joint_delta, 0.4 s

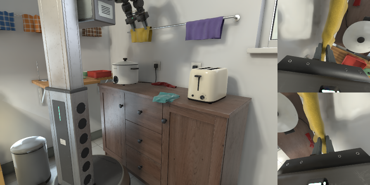R joints 116 -6 -123 55 -69 14 79, 724 -80 1317, 45 -14 -88, 84 -26 47, 14. L joints 106 -3 -101 34 -70 8 23, 769 69 1316, 45 -13 -88, -84 26 -47, 14. Torso joints 945. Base. Camera -710 -795 1080, 85 47 -23, 49 -87 -1

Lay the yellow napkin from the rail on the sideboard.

R502500501499498504498495 L502501501502497500500497 B500500500
